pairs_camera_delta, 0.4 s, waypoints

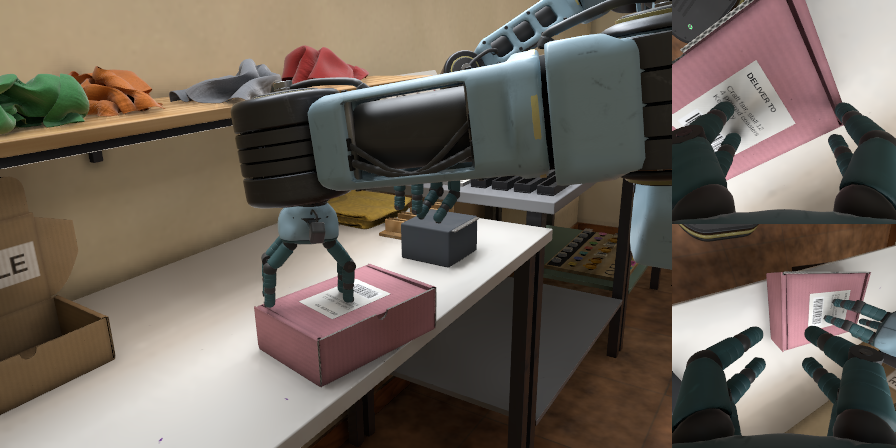R 134 -26 935, -30 95 -2, -70 -23 -67, 39, tips 18 -27 131, 19 28 131, -19 27 131, -19 -28 132. L -41 97 851, -1 96 28, -98 4 -18, 96, tips 19 57 131, 19 -56 131, -19 -55 132, -19 57 131. Base. Camera 428, -5 -95 -30

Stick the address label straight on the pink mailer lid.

R: position x=+37 y=-43 z=+22 rotation rx=-5.6 ry=-1.8 rz=+6.5 grip=+1 thumb thumb_x=+0 thumb_y=+0 thumb_z=+1 index index_x=+0 index_y=+0 index_z=+0 middle middle_x=+0 middle_y=+0 middle_z=+0 ring ring_x=+0 ring_y=+0 ring_z=+0 | L: position x=+20 y=-17 z=+13 rotation rx=+0.1 ry=+0.0 rz=+0.0 grip=+1 thumb thumb_x=+0 thumb_y=+0 thumb_z=+0 index index_x=+0 index_y=+0 index_z=+0 middle middle_x=+0 middle_y=-2 middle_z=+0 ring ring_x=+0 ring_y=+0 ring_z=+0 | base forward=+0 left=+0 turn_left=+0.0
